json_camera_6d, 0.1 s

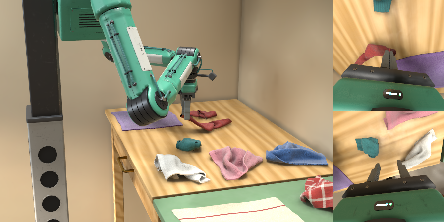R 70 11 1768, -2 96 28, 10 28 -96, 50. L 79 -9 2035, 10 96 26, -97 4 24, 2. Base. Camera 846, 0 -95 -30
{"right": {"position": [0.070, 0.011, 1.768], "rotation": [0.995, -0.009, 0.097, 0.095, 0.280, -0.955], "gripper": 0.050}, "left": {"position": [0.079, -0.009, 2.035], "rotation": [-0.218, 0.281, -0.935, -0.971, 0.035, 0.237], "gripper": 0.002}, "base": [0.000, 0.000, 0.000]}

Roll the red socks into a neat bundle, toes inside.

{"right": {"position": [0.069, 0.011, 1.768], "rotation": [0.995, -0.009, 0.097, 0.095, 0.280, -0.955], "gripper": 0.050}, "left": {"position": [0.054, 0.014, 2.035], "rotation": [-0.217, 0.282, -0.934, -0.972, 0.026, 0.233], "gripper": 0.003}, "base": [0.000, 0.000, 0.000]}
